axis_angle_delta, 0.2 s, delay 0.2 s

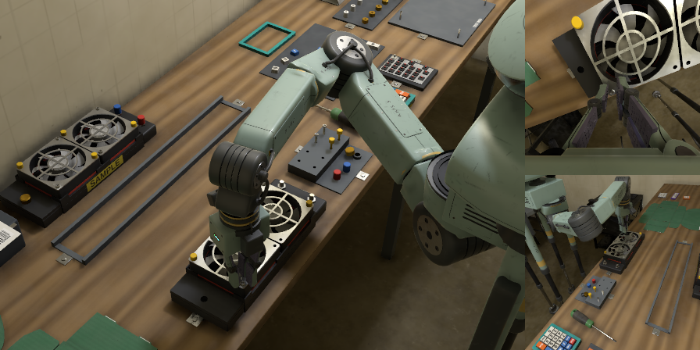R 500 224 82, 0 0 -100, -35 -94 0, 14. Base. Camera 20 813 1025, 43 -59 -68, -80 -60 1

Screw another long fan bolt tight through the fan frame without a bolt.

position: 0.0 0.5 0.0; rotation: 0.00 0.00 1.00 51.0
base: 0.0 0.0 0.0
